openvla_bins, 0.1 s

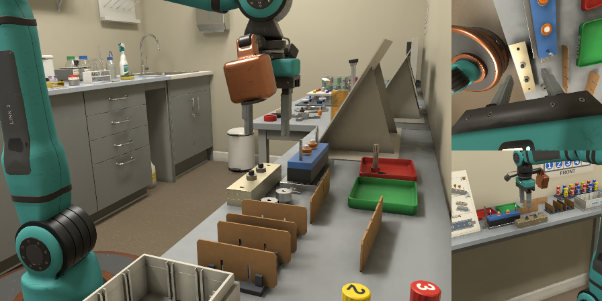R 74 -40 699, 3 97 23, 91 7 -42, 58. Camera 244, -4 -97 -24

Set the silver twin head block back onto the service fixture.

127 137 128 129 128 128 134
